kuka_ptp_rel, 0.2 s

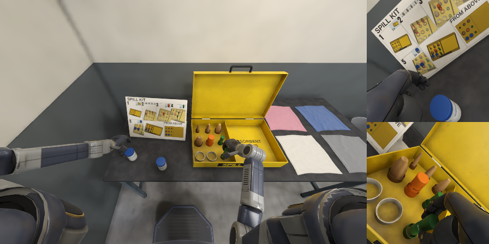R joints 85 -1 -65 96 19 -63 -34, 454 -265 94, 1 0 -100, 98 18 1, 18, tips 16 30 124, 24 64 125, 6 61 125, -10 43 56, -22 42 50. L joints 68 88 -138 95 17 -18 85, 458 342 127, 0 -1 -100, -100 9 0, 80, tips 15 1 124, 24 -94 125, 7 -94 126, -10 -40 66, -22 -39 59. Torso joints 751. Base. Head 0 50. Camera 110 1 788, 64 0 -77, 0 -100 0

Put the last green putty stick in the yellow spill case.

R: PTP_REL {A1 -0.01, A2 -0.17, A3 0.26, A4 -0.93, A5 0.17, A6 0.86, A7 -0.66}
R: GRIP(2.8)
L: GRIP(79.7)
